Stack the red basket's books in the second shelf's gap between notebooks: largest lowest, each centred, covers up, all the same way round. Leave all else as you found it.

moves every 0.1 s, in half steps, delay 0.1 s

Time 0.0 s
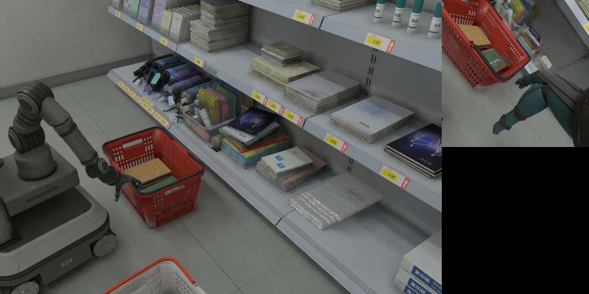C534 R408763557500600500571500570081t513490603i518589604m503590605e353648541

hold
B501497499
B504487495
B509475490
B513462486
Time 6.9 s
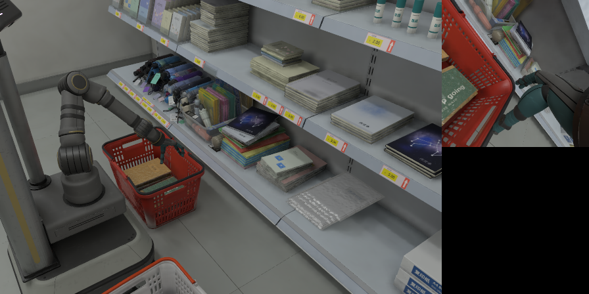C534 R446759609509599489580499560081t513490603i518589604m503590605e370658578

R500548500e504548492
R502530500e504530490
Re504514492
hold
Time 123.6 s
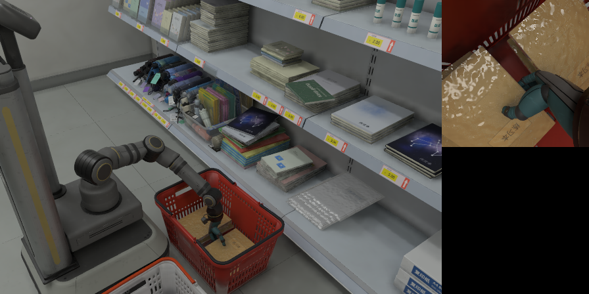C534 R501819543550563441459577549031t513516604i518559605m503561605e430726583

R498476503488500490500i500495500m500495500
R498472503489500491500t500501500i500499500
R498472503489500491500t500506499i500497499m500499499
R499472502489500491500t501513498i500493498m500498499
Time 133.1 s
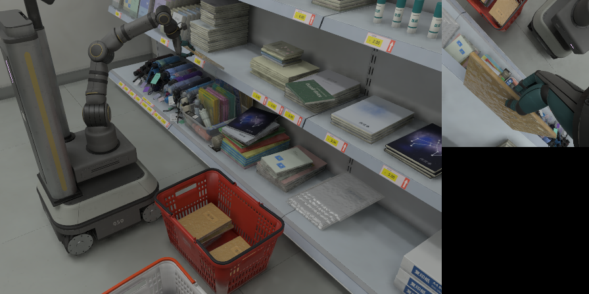C534 R467664686574544551464590475004t514531604i517547605m504547604e372657662

hold
hold
R514510512505500491500
R526524527510500483500
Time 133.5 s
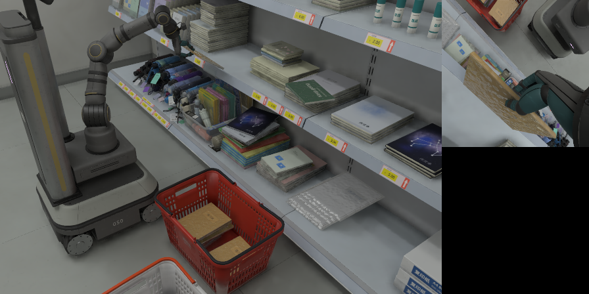C534 R467664686574543552465590475004t514531604i517547605m504547604e372657662

R540540544516500472500
R549548551520502465500
R555554557523502460500
R557556558524502458500
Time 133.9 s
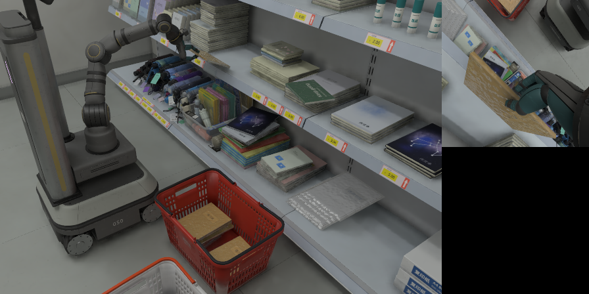C534 R476672695580522555483597486004t514531604i517547605m504547604e368660665

R555558557523502460500
R549560551521502464500t501518492
R540564539519502467500
R527566525516502472500
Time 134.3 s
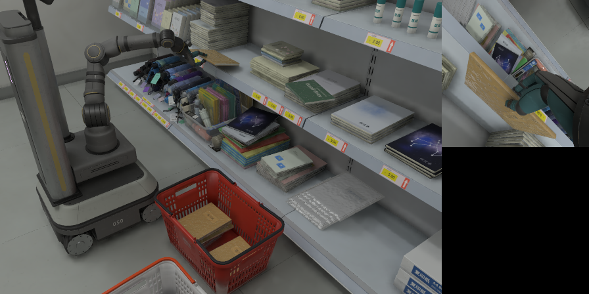C534 R483681703583500556502600497004t514531604i517547605m504547604e366662669

R518562513512502479500
R510554506511502485500
R507542504509500489500
R503532502507500492500t501514494i500492497m500497498
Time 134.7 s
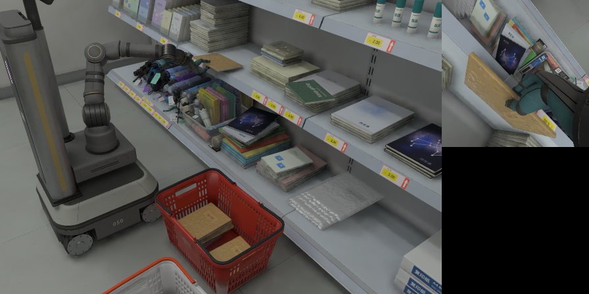C534 R485689705583490555511599503004t514531604i518547605m504547604e365662668

R501520498t500505498i500497499m500499499
R501510498t500499500i500501500m500501500
Rt500499500m500501500
Rt500498500i500502500m500502500
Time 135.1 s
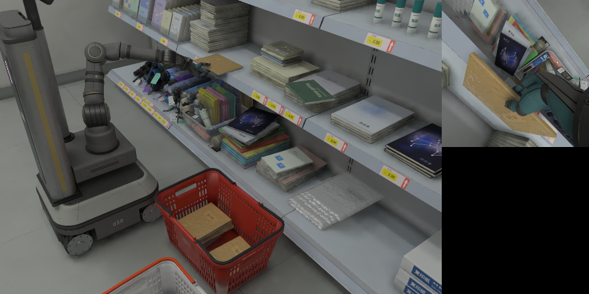C534 R485691704583488555512599504007t514529604i518549605m504549604e365661667

Rt500498500i500502500m500502500
Rt500495500i500506500m500506500
Rt500495501i500506500m500506501
Rt499496501
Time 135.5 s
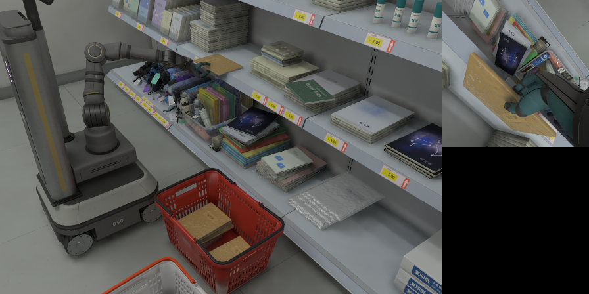C534 R485690704583488555512599504017t513524604i518554605m504553604e365661667

Ri500504500m500504501
Rt499499500i500504500m500504501
Rt500499500m500505502
Ri500504501
Rm499505501
Ri500504501m499505501
Ri500504501m499505501
Rm500505502
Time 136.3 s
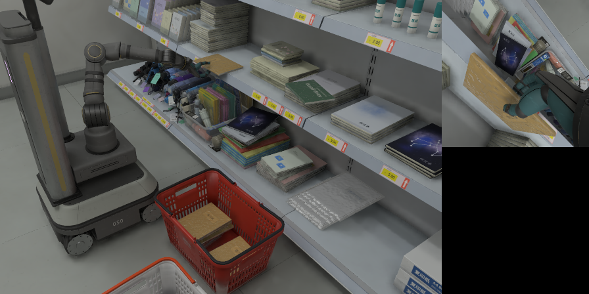C534 R485690704583488555512599504021t513522605i517556605m503556605e365661667

Rt500504500i500501501m500501501
Rt500506500i500497501m500497501
Ri500496501m500496501
Rt500505500i500495500m500496500
Rt500505500i500493500m500495500
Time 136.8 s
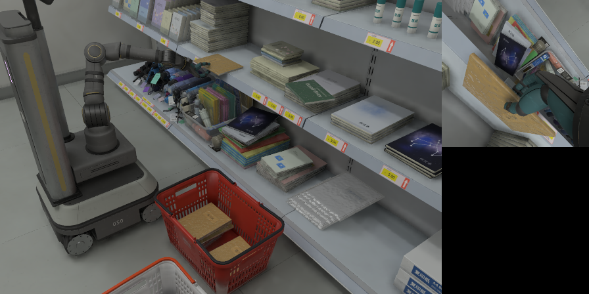C534 R485691704583488555512599504012t513527605i517552606m503553605e365661667

Rt500505500i500493499m500495500
Ri500496500
Rt500502499i500497499m500499500
Rt501510497i500491497m500498499
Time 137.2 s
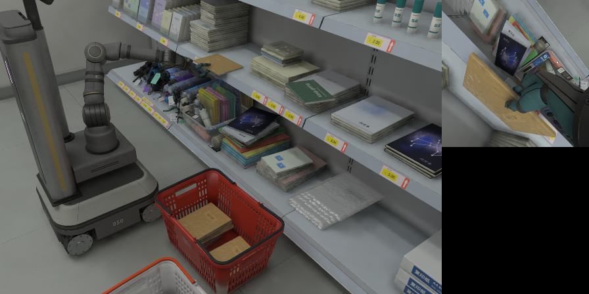C534 R485691704583488555512599504005t513531605i518548606m503548605e365661667

Rt502518493i499486494m501495497
Rt502523490i499483493m501493496
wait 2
Ri494484493m500495498
hold
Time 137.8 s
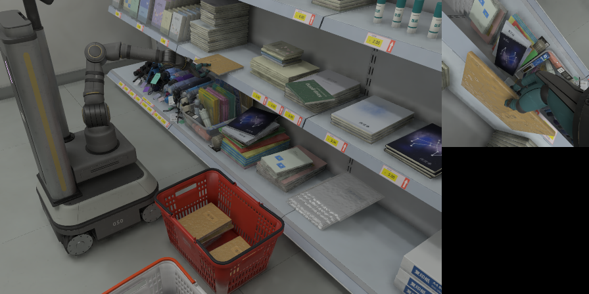C534 R485690704583488555512599504004t515531605i523547606m504547604e365661667

R499498497
hold
hold
hold
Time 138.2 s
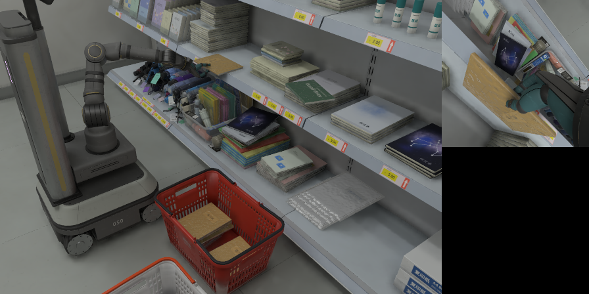C534 R485690704583488555512599504004t512532604i515548606m504548605e365661667

hold
R498492499
R497486498
R497480498
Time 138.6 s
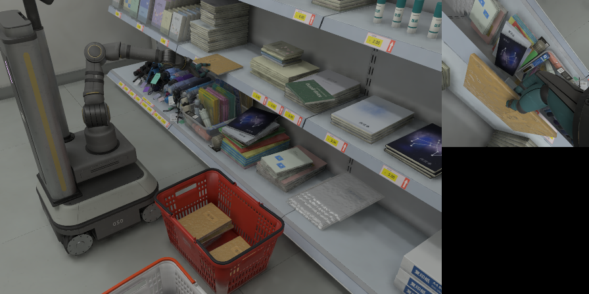C534 R485690704583488555512599504004t512532604i515548606m504548605e365661667

R498478496
R498482496
hold
hold
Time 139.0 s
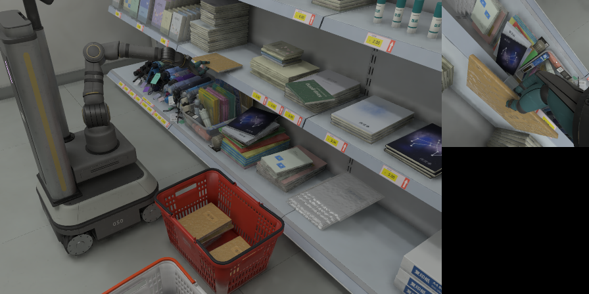C534 R484687704583488555512599504004t512532605i515548606m504548605e364661666

R500498500501500498500
hold
hold
hold
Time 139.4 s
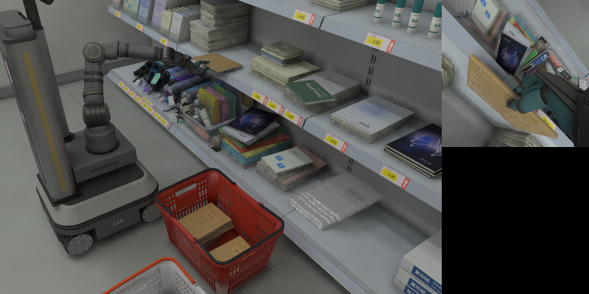C534 R484687704582488555512599504004t512532605i515548606m504548605e364661666

R498478496497504505500
R494462494495508509500
R496470495496510507500
R499496497500510500500
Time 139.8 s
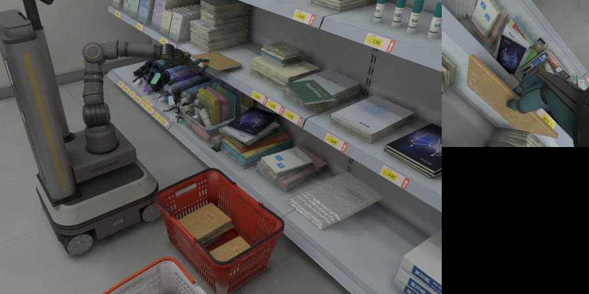C534 R483683703585492552509600501004t512531605i515548606m504548605e363662668

R504522500504506493500
R506538501506504490500
R505538503508502491500
R503532499507502492500t503517493i501486494m500496498
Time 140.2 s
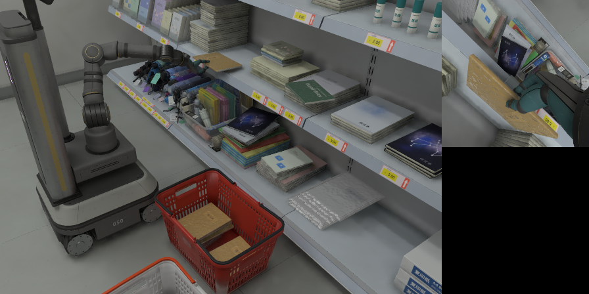C534 R484688703585486550513599504004t512531605i515548606m504548605e362662668

R501520498t501506498i501496498m500499499
R500512500502500497500t500499500i500501500m500501500
Rt500499500i499502500
Rt500498500i499502500m500502500
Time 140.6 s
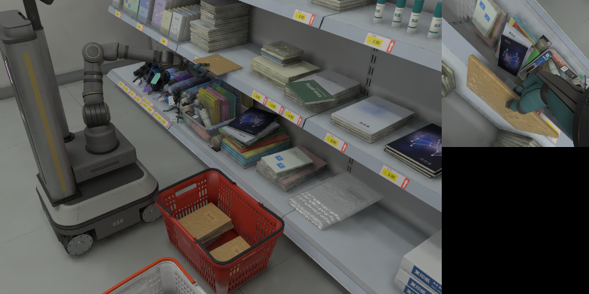C534 R484690703585484550515599505008t512529605i515550606m504550605e363661667

Rt500498500i499502500m500502500
Rt500495500i500506500m500506500
R501498498t501493500i501508499m500509500
Ri502505500m500506501
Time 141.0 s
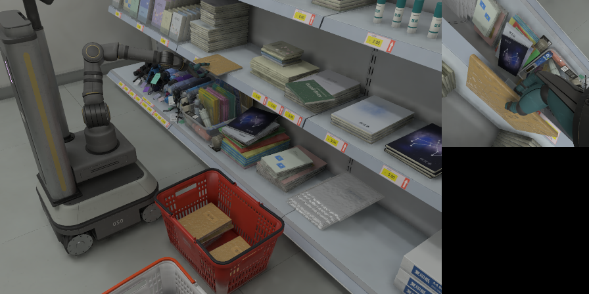C534 R484690703585484550515599506020t512524605i516557605m504557605e363661667

Ri502502500m500501501
Ri502499500m500499500
hold
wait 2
R484500488t500495500i500505500m500505500
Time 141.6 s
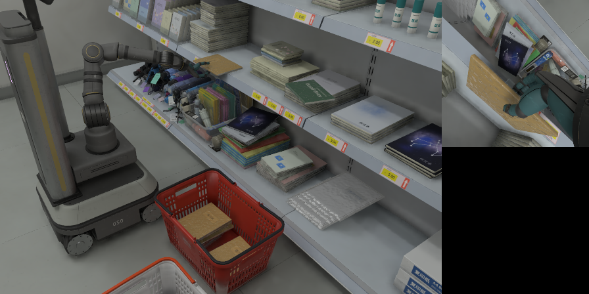C534 R484690703585484550515599506022t513522605i518557606m504557605e363661667

R467500477t500491500i500509500m500509500
R453500466499500502500
R450502462496498507500
R460504470490496517500
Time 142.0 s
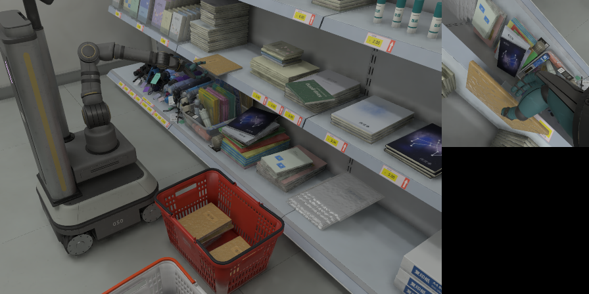C534 R478690699585485550515599505039t512514605i518565606m504565605e357659663

R473508480483494529500
R484510488478492538500
R490512490475492543500
R493514492474492545500
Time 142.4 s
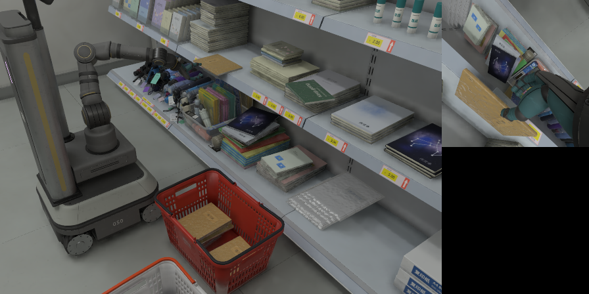C534 R474692697584505554497600495040t512513605i518566606m504566605e357660665

R496514495474492545500
R504512500478494538500
R514508508483494529500
R526504515491496520500
